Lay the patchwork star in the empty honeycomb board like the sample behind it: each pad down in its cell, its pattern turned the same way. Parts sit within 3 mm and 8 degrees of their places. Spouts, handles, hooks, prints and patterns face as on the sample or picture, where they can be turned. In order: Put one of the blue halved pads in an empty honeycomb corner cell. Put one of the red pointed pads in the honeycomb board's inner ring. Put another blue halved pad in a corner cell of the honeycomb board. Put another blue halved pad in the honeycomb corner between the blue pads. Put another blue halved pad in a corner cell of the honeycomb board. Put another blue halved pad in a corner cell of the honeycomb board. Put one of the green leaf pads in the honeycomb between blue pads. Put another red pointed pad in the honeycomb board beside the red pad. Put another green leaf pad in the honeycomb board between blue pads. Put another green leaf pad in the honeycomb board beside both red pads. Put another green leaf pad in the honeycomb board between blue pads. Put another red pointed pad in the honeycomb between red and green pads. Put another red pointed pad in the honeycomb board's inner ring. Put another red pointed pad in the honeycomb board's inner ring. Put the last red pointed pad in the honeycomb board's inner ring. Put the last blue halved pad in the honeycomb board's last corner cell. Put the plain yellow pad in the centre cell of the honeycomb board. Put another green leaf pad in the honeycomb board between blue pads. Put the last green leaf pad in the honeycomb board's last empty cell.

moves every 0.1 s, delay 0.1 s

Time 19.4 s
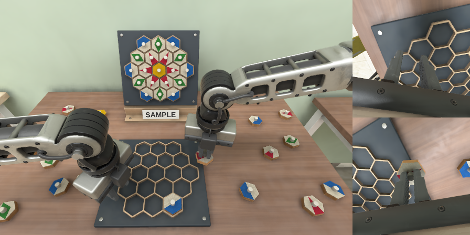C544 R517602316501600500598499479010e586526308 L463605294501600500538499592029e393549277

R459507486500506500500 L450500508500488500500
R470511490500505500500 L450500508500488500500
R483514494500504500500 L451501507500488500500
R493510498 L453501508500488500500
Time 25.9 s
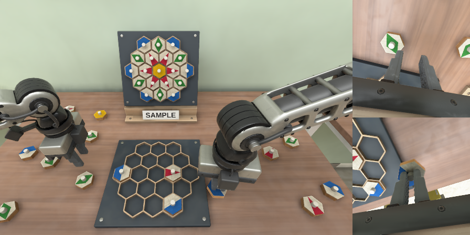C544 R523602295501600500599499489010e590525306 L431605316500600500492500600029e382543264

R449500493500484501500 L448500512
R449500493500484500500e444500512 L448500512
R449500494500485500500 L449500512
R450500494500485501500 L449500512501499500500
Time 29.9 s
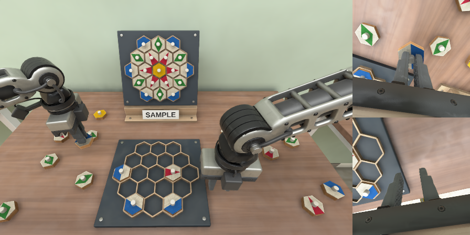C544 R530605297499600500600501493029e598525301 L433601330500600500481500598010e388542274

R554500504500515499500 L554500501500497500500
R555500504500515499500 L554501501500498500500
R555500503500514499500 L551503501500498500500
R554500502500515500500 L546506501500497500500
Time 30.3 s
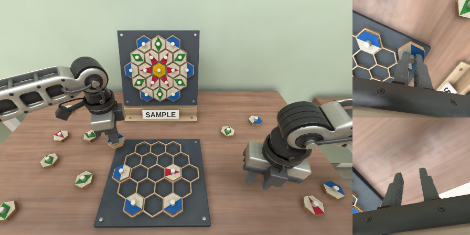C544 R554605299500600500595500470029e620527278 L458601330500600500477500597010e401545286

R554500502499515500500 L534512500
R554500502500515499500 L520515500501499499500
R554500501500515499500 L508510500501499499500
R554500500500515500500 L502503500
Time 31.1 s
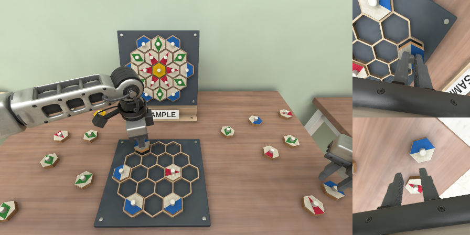C544 R601605300499600500573500431029e630535235 L473607330500600501474500597010e412549292

R513505500500506499500
hold
R500500500
hold
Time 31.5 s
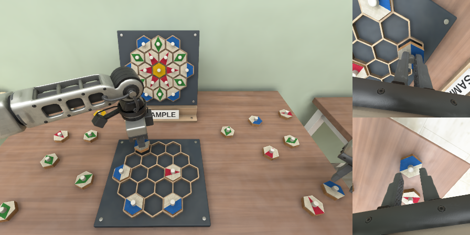C544 R609607300500600500566500425029e630536233 L473607330500600501474500597010e412549292

R500501500
R499506500 L501503500
R499512500 L501506499
R500514500 L500508499
R500513500 L500508500500499500500
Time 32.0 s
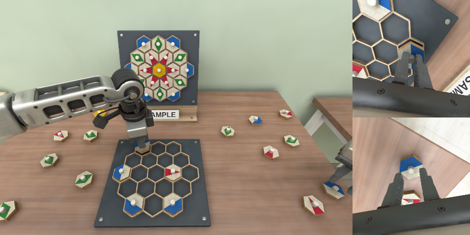C544 R608610300500600500566500425029e630535234 L474608330500600500474500597010e412550292

R500511500 L500508500
R500509500 L500507500
R500505500 L500504500
hold
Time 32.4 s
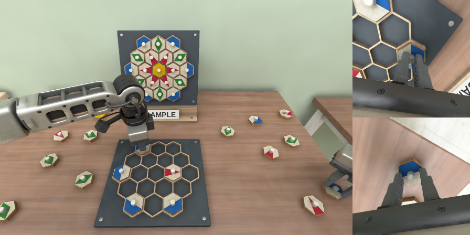C544 R608615300500600500566500425029e630535236 L474612330500600500473500596010e412551291

hold
R500500499500500500471 L500501500500500500519
hold
R500500500
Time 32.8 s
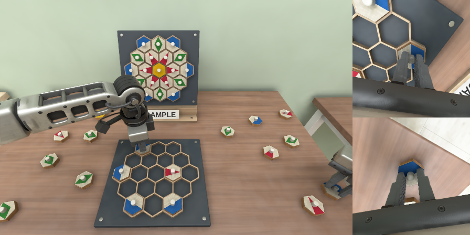C544 R608615300500600500566500425011e630535236 L474612330500600500473500596027e413551291

L500500500
R500498500 L500498500
R500487500 L500491500
R497475501 L497484499
R486470504 L484483491
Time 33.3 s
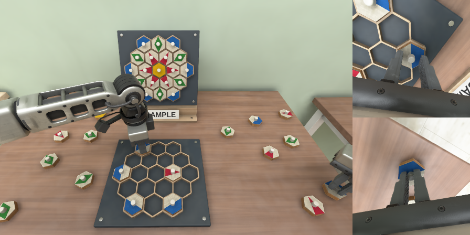C544 R608613300500600500566500425011e630535235 L474610330500600500473500596029e412550291

R474472508500499500500 L470487483
R461482512500497500500 L460493478
R453492514500497500500 L456498476
R450498514499498500500 L456500475
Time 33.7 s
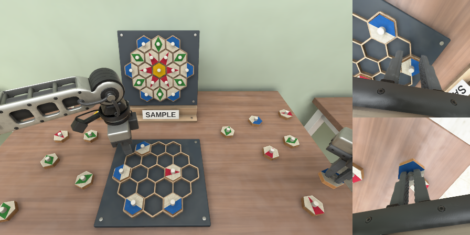C544 R597602303500600500567500426011e631534240 L462605324500600501473499596029e401547285

R450500515500498501500 L456500475
R449500515500497501500 L455500475
R449500514500497500500 L455500475
R450500515500497500500e476487554 L455500476
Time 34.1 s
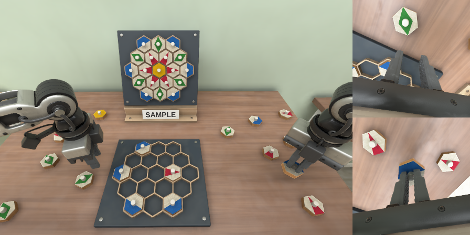C544 R575601309500600500570499429011e627530262 L442605312500600501473499596029e384545268

R450500515500498501500e472484552 L455500476
R450499515501498501500 L456501475
R449500514501497500500 L456501475
R449500515500497500500 L455500475
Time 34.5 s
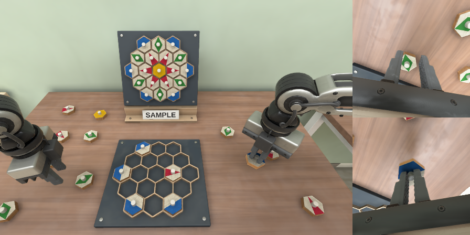C544 R552602315500600500573500431011e614525286 L422605301501600501473499596029e374540247

R449500515500497501500 L455500475
R450500514500497501500 L457501476
R450500514500497500500e455498528 L461502478
R450500515501498500500 L470505483
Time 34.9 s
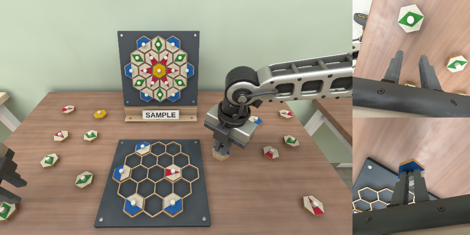C544 R530602322500600499576499435011e596526303 L403605290500600501473499596029e371533227

R450500515501497500500 L479507489
R452503514500497501500 L489505494
R457506513500497501500
R470511509
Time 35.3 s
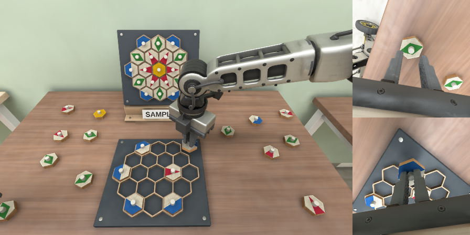C544 R507601328500600500578499438011e574526312 L393607284501600501473500596029e372529219

R482515506501499500500
R492510503501499500500
hold
hold
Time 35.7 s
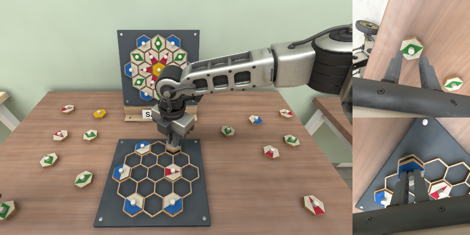C544 R498606331501600500580500440011e564530314 L393607284500600501473500596029e372529218

R501500500
R500501500 L500501500
R500505500 L500510501
R500510500 L500519501
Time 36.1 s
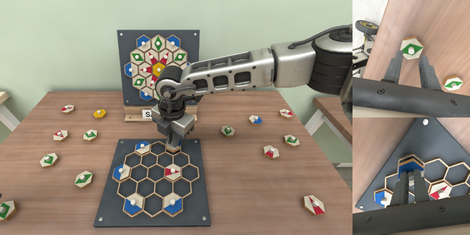C544 R498606331500600500580500440011e564530314 L393607284500600501473500596029e372529219

R500512500 L500520500
R500511500 L500514499
R500506500 L500507500
R500502500
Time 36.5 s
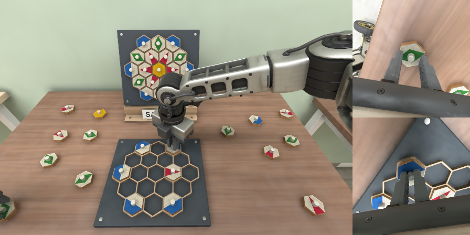C544 R498611330500600500580500440011e563533314 L393614284500600500473500596029e371531221

hold
R500501500500500500518 L500500499500500500471
hold
L500500500
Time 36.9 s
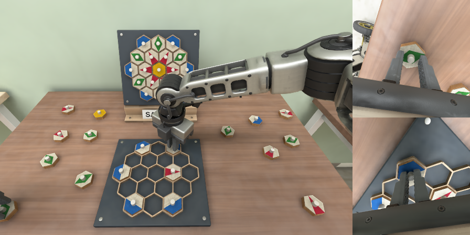C544 R498611331500600500580500440019e563533314 L393615284500600501473500596012e371531222

hold
R501499500 L500498500
R501492500 L500487500
R503484499 L502475501
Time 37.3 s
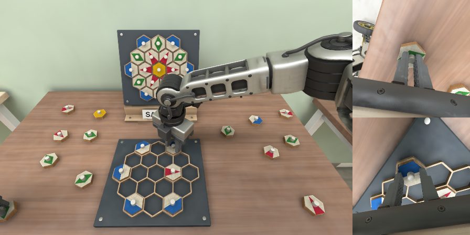C544 R498611330501600500580500440029e564533314 L393614284500600500473500596011e371531221

R517483492500501500500 L514470501500503500500
R534487484 L529472501499506500500
R545493480e547487488 L542482501499509501500
R549498478e548490484 L550492502500511500500
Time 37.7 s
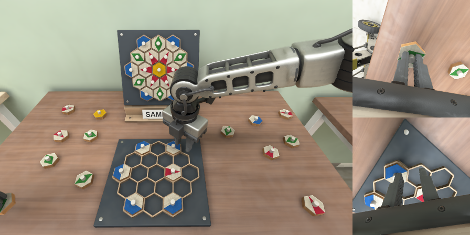C544 R508605326500600501579500439029e573528312 L401602285500600500479500598011e371530220

R550500477e550495479 L553498502500511500500
R550500477499501500500e548497475 L554500502500510500500e503515542
R550500477 L555500502500510499500e507512548
R550500477 L555500502500511499500e512514552
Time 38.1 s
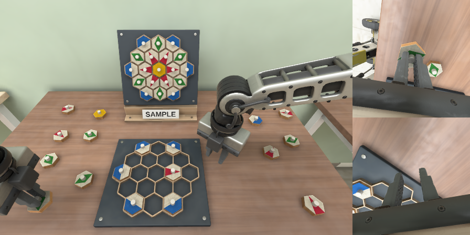C544 R530604316500600500579500438029e595526303 L425601286500600500496500600011e372536235

R550501477 L554501502500511500500e518519555
R550500478 L554500502500511500500
R551500478 L554500502500511500500
R551500477500501499500 L554500501500510499500
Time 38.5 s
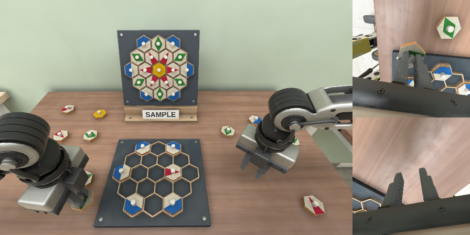C544 R553604306499600500579501438029e615526285 L449601287500600500513500599011e380543260

R550500476 L554500501500510499500
R549500477 L554501501500511500500
R548502478499501500500 L552503502500511500500
R544503480 L547506502500511499500
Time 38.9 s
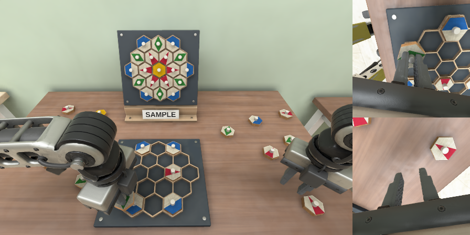C544 R575604296500600500578500438029e629531256 L473601288500600500529500596011e399550282

R535505484 L533511501500509499500
R524507489e498508469 L520515500500507500500
R512505494 L509510500500504500500
L502503500
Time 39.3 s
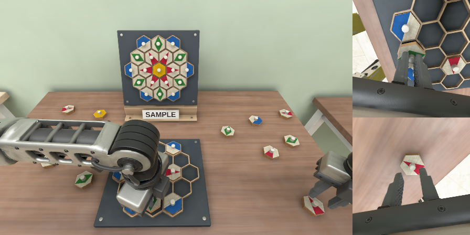C544 R589607290500600500578500437029e630536234 L486606288499600500540500592011e414554291

hold
hold
R500510500 L500505500
R500520500 L500510500
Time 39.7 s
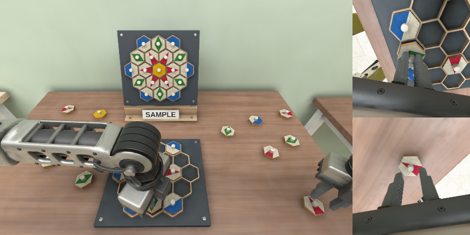C544 R589608290500600500578500437029e630536233 L486607288500600500541500591011e414555291

R500519500 L500511500
R500514500e502494507 L500511500
R500507500
R499502500 L499502500
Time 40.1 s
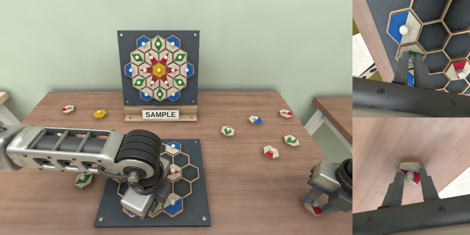C544 R589615289500600500578500437029e631534236 L486612288500600500541500591011e414557290

hold
R500500499500500500471 L500501500500501500518
hold
R500500500
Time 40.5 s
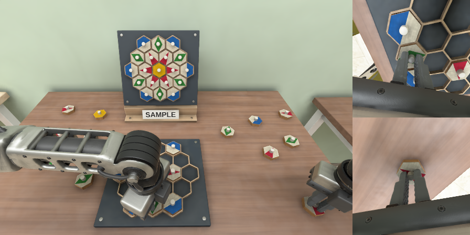C544 R589615289500600500578500437011e631534237 L486612288500600500541500591027e414557290

hold
R500498500 L500498500
R500487500 L500491500
R498475501 L497484501500499500500
R487470505500503500500 L484484507500497500500
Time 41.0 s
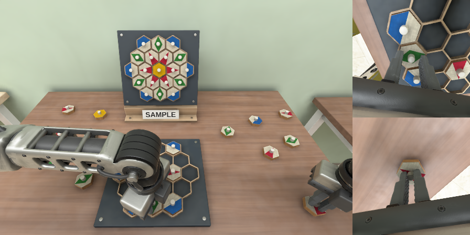C544 R589613289500600500578500437011e630534235 L486610288500600500541500591029e414556290

R474472509500506500500 L468487513500494500500
R462482512500507500500 L458493517500492500500
R454492515500508500500 L454498517500491500500
R451498516500509500500 L453500518500491500500
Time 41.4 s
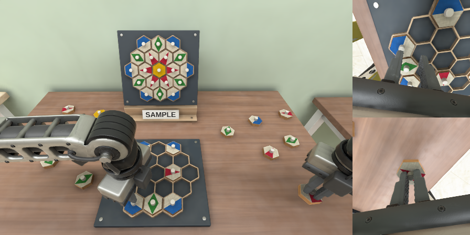C544 R578602293500600500573500432011e630533245 L474605293500600500534500594029e402551285

R450500516500510500500e479487569 L453500518500491500500
R450500516500510500500 L453500518500490500500
R451500517500509501500 L453500518500490500500
R450501516500509501500 L454500519500491500500
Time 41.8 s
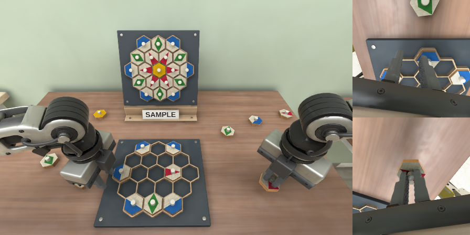C544 R556601300501600500562499422011e621528276 L453605301500600500520500598029e387547271

R450500516501509500500 L454500518500491501500
R450500516501509500500 L453500518500491500500
R451500516500509501500e454499536 L453500518500491500500
R451500516500509501500e453497531 L454500518500490500500
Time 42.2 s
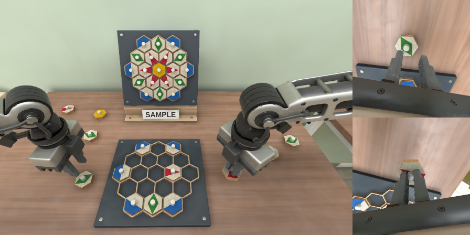C544 R534601307501600500551500414011e602527298 L432604309501600500505500600029e379543260

R451499517501509501500e452500526 L454500518501490501500
R450500516501509501500 L455501517500491501500
R451501515500509500500 L459503516500491500500
R453503515500509500500 L468505513500492500500
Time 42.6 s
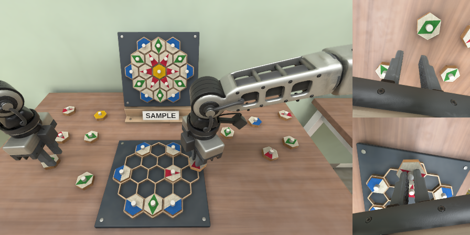C544 R512603314500600500538500408011e581528310 L412606317500600500491500600029e377541254

R458506514500508501500 L478507508500494501500
R470511510501507501500 L490505504
R483514506501506500500 L498501501501499500500
R493510503
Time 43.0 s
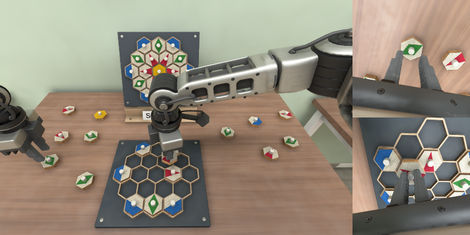C544 R494605319500600500526500403011e563532314 L401608321500600500482500598029e377542254

L500500500
hold
hold
R499503501500501500500 L500506500
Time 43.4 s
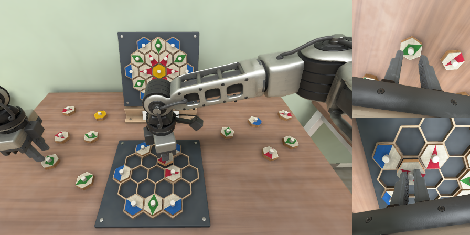C544 R492608320500600500524500403011e561534314 L401608321500600500481500598029e376542253

R499507501 L500512501
R499508500 L500514501
R500507500 L500513500
R500508500 L500511500
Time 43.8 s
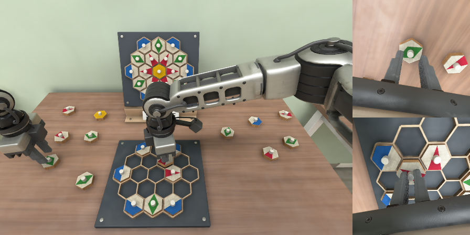C544 R491610320500600500523500403011e560535314 L401613321500600500481500598029e377543254

R500508500 L500509500
L500506500
R500501500
hold
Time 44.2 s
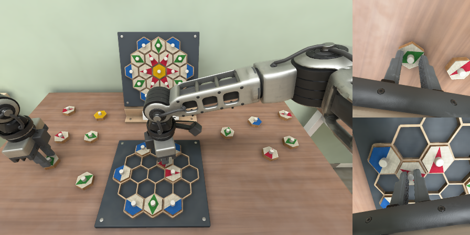C544 R491613320500600500523500403011e560536314 L401617321500600500481500598029e377544254

R500501500500500500518 L500500500500500500471
hold
hold
hold
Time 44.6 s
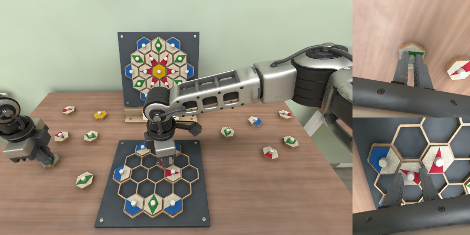C544 R491613320500600500523500403029e560537314 L401617321500600500481500598011e377544255

R500499500 L500497500
R500492500 L500486500
R502484501 L502475500
R515483508 L514471500500498500500
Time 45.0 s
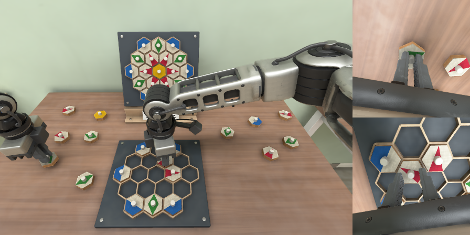C544 R492611320500600500523500403029e560536314 L401612321500600501481499598011e377543254

R528487516 L527472500499497500500
R536493520 L540482499499496500500
R540497523500501500500 L548492499500496500500
R541500523 L551498499500496500500
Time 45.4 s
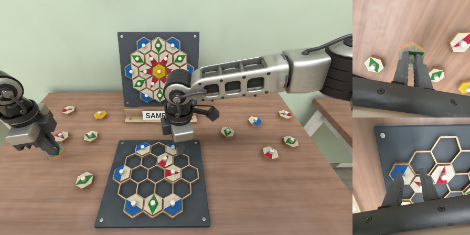C544 R504606327500600500522500403029e570532313 L415603321500600500476500597011e378542257

R541500523500501500500 L552500499500495500500
R541500523 L552501498500495500500e518506527
R541500523500501500500 L552500498500496500500e521504529
R540500522 L552499499500496499500
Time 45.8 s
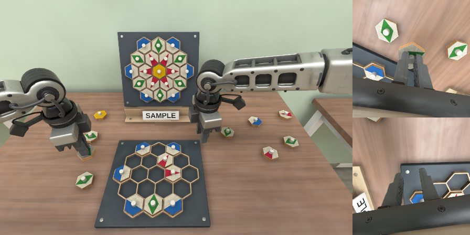C544 R523606338500600500521500402029e584532309 L438603320500600500470500595011e385545269

R540501523500501500500 L551501499500495499500
R539501522 L549504499500495500500
R536502520 L544507499500495500500
R527505515500501499500 L532511499500496499500
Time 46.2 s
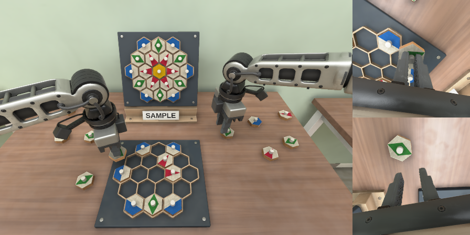C544 R540606348499600500520500402029e593532304 L460603320500600500463500593011e397548281

R518507510 L519515499500497499500
R509505505 L508510500
L502503500
R500500500
